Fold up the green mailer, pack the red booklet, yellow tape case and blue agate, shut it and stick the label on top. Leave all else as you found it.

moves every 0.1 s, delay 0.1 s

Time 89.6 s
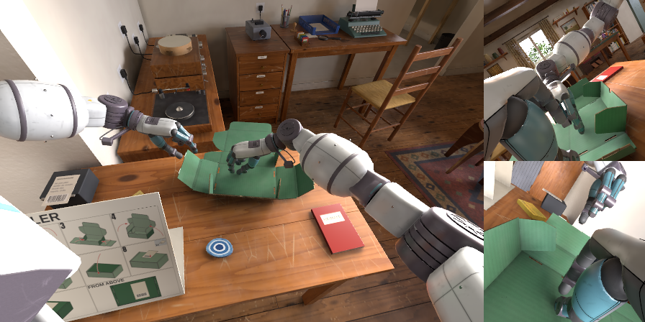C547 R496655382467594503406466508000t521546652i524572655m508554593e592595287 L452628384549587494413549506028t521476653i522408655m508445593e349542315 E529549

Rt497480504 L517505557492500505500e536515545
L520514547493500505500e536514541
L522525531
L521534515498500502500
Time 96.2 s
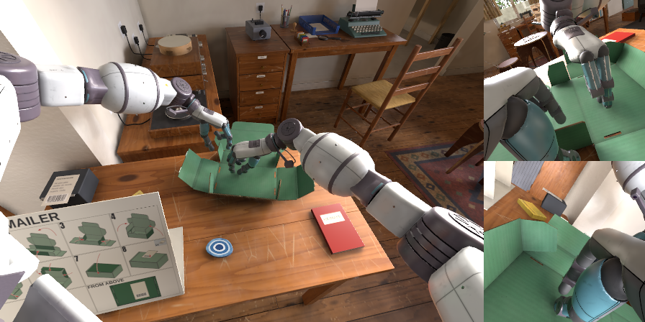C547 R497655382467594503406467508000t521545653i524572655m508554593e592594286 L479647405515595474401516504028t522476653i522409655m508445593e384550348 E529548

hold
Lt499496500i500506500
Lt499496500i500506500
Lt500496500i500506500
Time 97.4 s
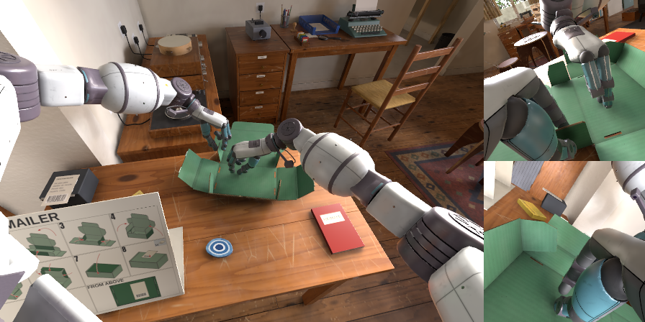C547 R496655381467594503406467508000t522545653i524572655m508554593e592594286 L479647405515595474401516504000t522459653i524431655m508445593e384550348 E529548

Lt500495500
Lt500495500
Lt500498499i500503499
Lt501488496i502512496m500500498
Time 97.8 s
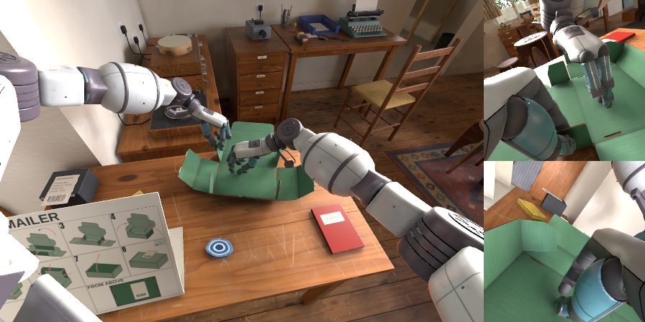C547 R496655381467594503406467508000t522545653i524572655m508554593e592594286 L479647405515595474401516504000t522455654i525435655m508445593e384550348 E529548

L500503502t502478492i504522491m500501496
L502504503499502500500t503471488i505528487
R498517500501500501500 L505504502500503500500i505527487m500500496
R497517499504500501500 L504503498503503499500t503470488i505527487m501500496
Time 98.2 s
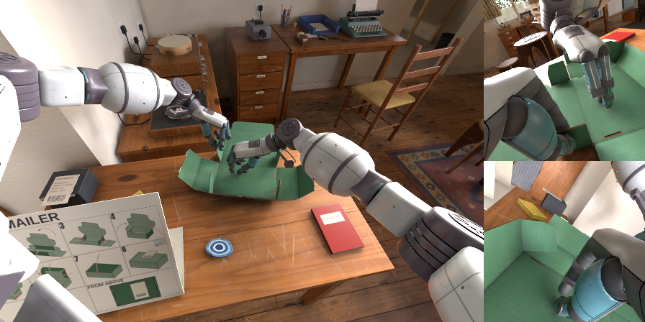C547 R496655382467594503406467508000t521545653i524572655m508554593e592595286 L480647405515595473401516505000t522454653i526438654m508446589e386550348 E529548

R497517498507500500500 L501501492507501499500t503471489m501500496
R497518497509500500500 L498499486510501499500m500500496
R497518497509500500500 L497498482513500498500
R497518497510500500500 L498499480514501498500i505529486m500500496
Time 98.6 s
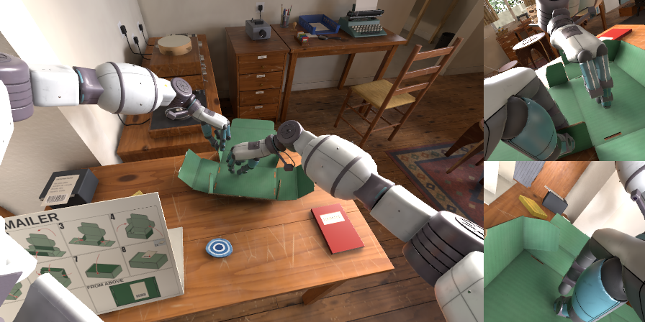C547 R496655381468594512406467505000t521546653i524572655m508554593e596596283 L480646402515598484402517508000t521453653i525437655m509446584e378547344 E529549

R497518497510500500500 L498500478514501498500
R498518498510499500500t496485502 L498503477514501498500m500499497
R498518499509499501500 L497505477514501498500
R498518500 L497508477513501498500
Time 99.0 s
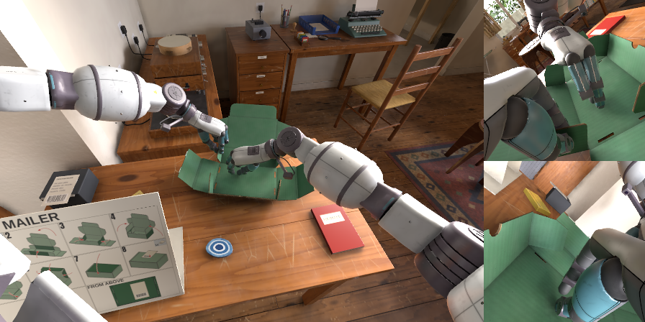C547 R496655380470592524405469501000t520545653i524572655m508554593e600598279 L479644396518598506402517512000t519453653i525436655m509445580e367545335 E529549

R498517502502500501500t498485503 L498510477513501498500t506473489m500499499
Rt500485503 L498513478513501498500
L498515480514501498500
R498517503t501485503 L498517482513501498500t508473489
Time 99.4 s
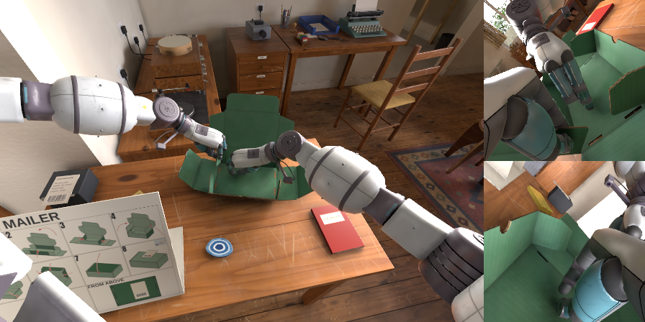C547 R496655379470591528405469500000t519545652i524572655m508554593e601598278 L479645389520595526403516515000t519453653i526436655m509444579e359544328 E529548

L499518484511501499500
Rt502486504 L500515490506501499500
hold
Rt503486504
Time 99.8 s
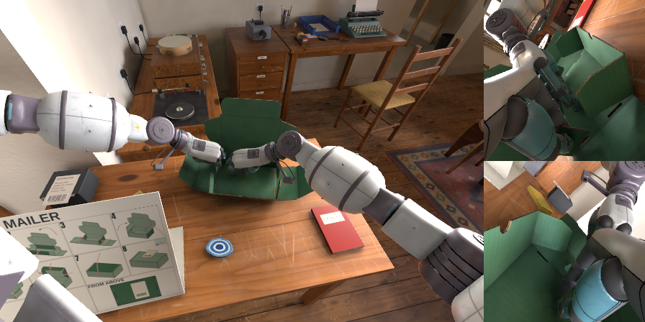C547 R496655380470591528405469500000t519545652i524572655m508554593e601599278 L478649384522589539403516518000t519452653i526436655m509444579e357545325 E529548

hold
Rt504485503
L501507501t509473489
Rt504485503 L501508501
R496511503t505486503e496503501 L501510501
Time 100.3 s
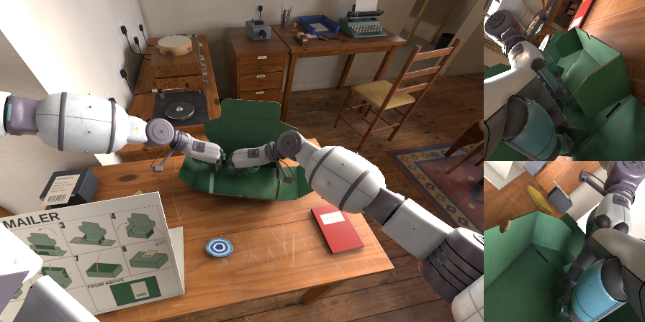C547 R496655380470591528405469500000t520545653i524572655m508554593e601599278 L478649384522589539403516518000t519452653i526436655m509444579e357545325 E529549

R493500503t505486504e498498504 L501511501
R492488503e500493505 L501511502
R495478502e504490504 L501509503499500501500t505473489
R498475502t502498500e505488503
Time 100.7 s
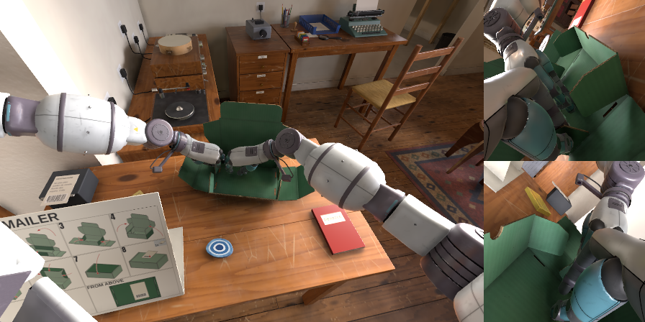C547 R495650379470591527405468499009t524533656i524572655m508553592e602595279 L478650383522589539403517518000t519452652i526437655m509445578e357545324 E529548

R499484501t498509498
Rt497511497m500502502
Rt498509498
Rm500503503
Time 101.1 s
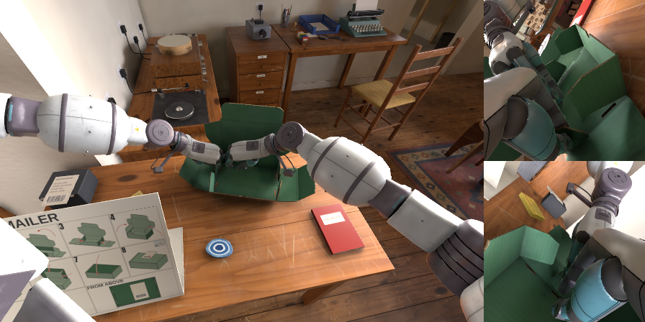C547 R495646379468591527405467500000t522542654i524572655m509553591e603594279 L478650384523589539403517518000t518452652i526437655m509445578e357545324 E529548

hold
hold
R497488500t499497499i499503500m500503503
R500476499499501500500t499493499i499507500
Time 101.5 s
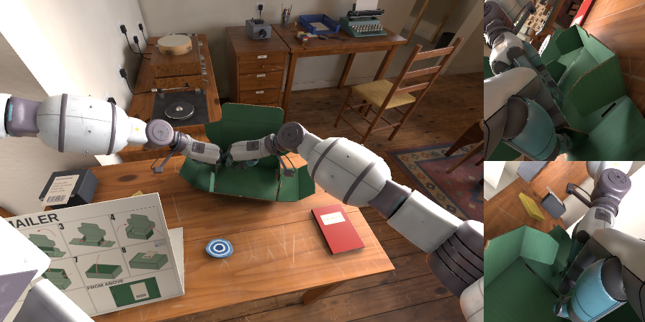C547 R495645379468591527406467500000t522543653i524573655m509554592e603594279 L478650383523589539403517518000t518452652i526437655m509445578e357545324 E529548

R516465492497506502500t500490500i499510500e526483491
R535464482494511505500t500489500i499511500m499502502e543484475
R550463478493515508500t500489500i499510500m500499500e553485462
R552466476493515509500t500489500i499510500m500499499e550487457
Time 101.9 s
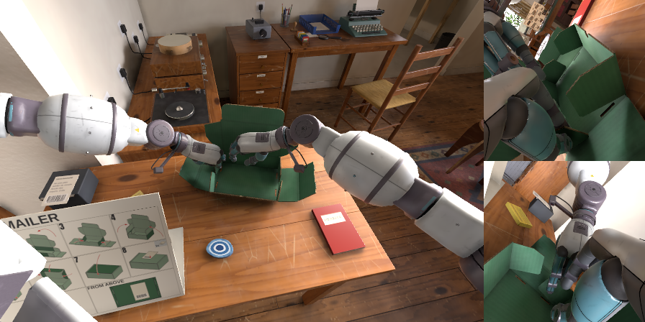C547 R506631374466590526409462514019t521531653i523585655m508556595e617587271 L478650383522589539403516518000t518452652i526437655m509444579e357545324 E529549

R553479478494515507500t500489500i499511500e545490455 Lt507474490
R553493479495513505500t500489500i499511500m500499498e539493453
R554504479496512503500t500489500i499511500m500499499e534496453
R555504479496512503500t500489500i499511500e531495452
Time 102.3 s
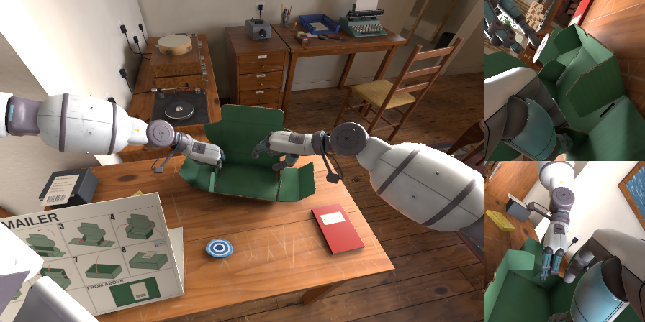C547 R527625365464589527416457533039t521517653i521599655m509555593e634584253 L478650383522589539403516518000t518452652i526437655m509444579e357545324 E529548

R554505479496513502500t500489500i500511500e529494452
R554505479496513502500t500489500i500510500e526492452
R553504479496512502500e524491453
R554504480497512503500e521491453
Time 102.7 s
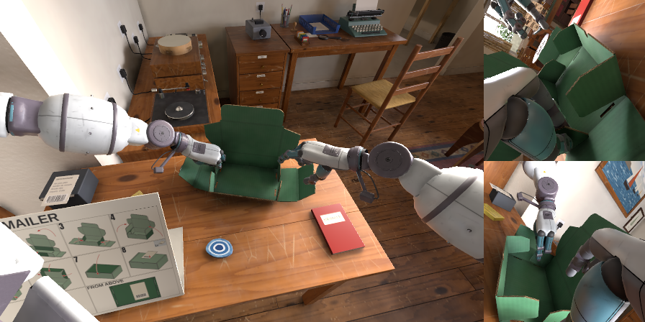C547 R548627356467590529425456550059t521504653i521612655m509555593e644581233 L478650383522589539403516518000t518452652i526437655m509444579e357545325 E529548

R552510480497512502500e518492454
R550516482497513502500e514494456 Lt508473489
R542530484497513501500e508500463
R534540488498513500500e504504472
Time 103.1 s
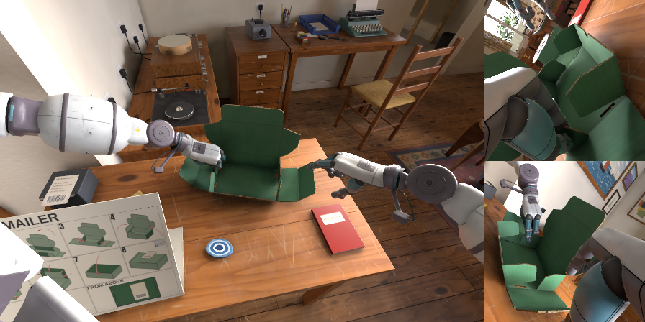C547 R568633348469590531436456564060t521503653i521613655m509555593e650579216 L478650383522590539403516518000t518452652i526437655m509444579e357545325 E529549

R521542492496511497500e504496490
R511535496492509493500e504486507
R501523500488506490500
R494515501485504488500
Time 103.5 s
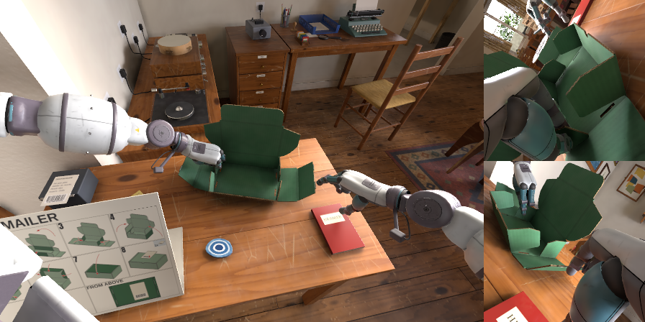C547 R574647346479594526443467575060t521503653i521613655m509555593e651575216 L478650383522590539403516518000t518452652i526437655m509444579e357545325 E529548

R482510503486504489500
R472506504489506491500
R466501503498511497500
R465497500507515503500
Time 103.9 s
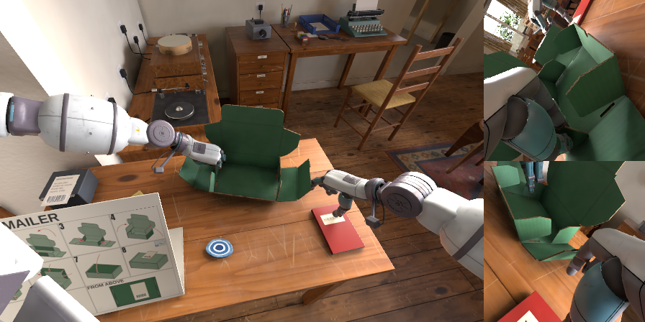C547 R565649346491599514447484583060t521503653i521613655m509555593e648577226 L478650383522590539403516518000t518452652i526437655m509444579e357545324 E529548

R466495497512518506500i500501499
R467492498515518506500e480554476
R467491500516518506500i501501500e476552480
R465490501516518505500e470553486
